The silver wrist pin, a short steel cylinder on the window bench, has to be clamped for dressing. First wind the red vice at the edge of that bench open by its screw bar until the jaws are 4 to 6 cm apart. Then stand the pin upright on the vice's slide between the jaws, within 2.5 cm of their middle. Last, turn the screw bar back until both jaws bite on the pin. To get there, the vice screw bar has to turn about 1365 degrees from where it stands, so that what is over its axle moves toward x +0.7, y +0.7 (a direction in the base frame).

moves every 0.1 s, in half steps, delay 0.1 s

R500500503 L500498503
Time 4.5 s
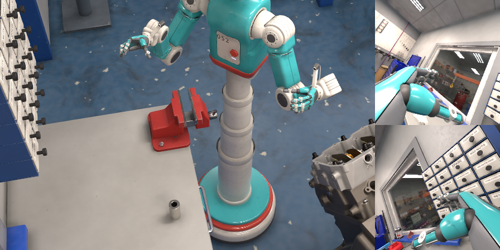C552 R451809564514494401409459490064t510492581i514569582m503570583r492570580l481569568e468867625 L559817526401488488485538591064t510508581i514431582m503430583r492430580l481431568e570870574

R500504503e505506493 L500504503e505504503
R500516503e514520486 L500516503e515518509
R501532504e518538481 L501532504e520532512
R501544504e520548484 L501544504e518544514
R500554503e523552490 L500552503e512546516
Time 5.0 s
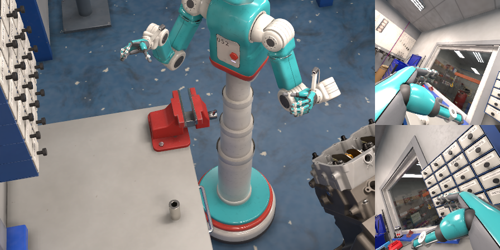C552 R451816564514494401409459490064t510492581i514569582m503570583r492570580l481569568e472874622 L559824527401488488485537591064t510508581i514431582m503430583r492430580l481431568e574876577

R500550503e519550492 L500550503e510544513
R500542503e511544489 L500542503e511540507
R500538503e507540487 L500538503e510540503
R500540503e507542489 L500538503e510540503
R499540506e509542488 L501538504e511540504
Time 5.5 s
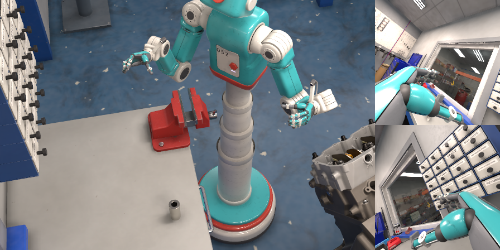C552 R451827564514494401409459490064t510492581i514569582m503570583r492570580l481569568e475884620 L559835526401488488485538591064t510508581i514431582m503430583r492430580l481431568e576885579

R499534506e506538482 L499534506e512538503
R501522504e500530477 L499522506e516530498
Re502514483 Le512514499
hold
hold
